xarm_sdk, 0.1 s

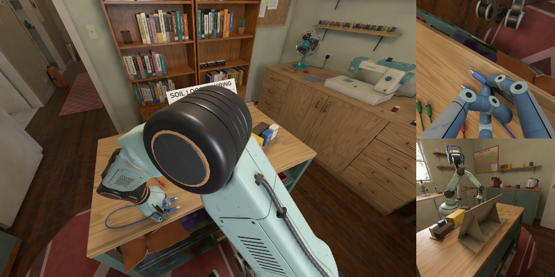R 359 166 817, -7 -37 -93, 17 91 -38, 19, tips 0 29 101, 10 6 147, -10 6 147. Base. Camera 54 167 1413, 65 -38 -66, -51 -86 0
arm.set_servo_cartesian([359.0, 165.9, 817.2, -157.9, -0.1, 169.5])
arm.set_gripper_position(111)
arm.move_thumb(0.0, 28.6, 101.3)
arm.move_index(10.3, 5.7, 146.7)
arm.move_middle(-10.1, 5.6, 146.7)
base.move(0.0, 0.0, 0.0)

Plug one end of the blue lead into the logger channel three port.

arm.set_servo_cartesian([358.8, 165.1, 814.8, -157.8, -0.2, 169.5])
arm.set_gripper_position(64)
arm.move_thumb(0.0, 28.6, 101.9)
arm.move_index(-5.0, -2.7, 135.9)
arm.move_middle(5.8, -2.7, 135.8)
base.move(0.0, 0.2, 0.0)
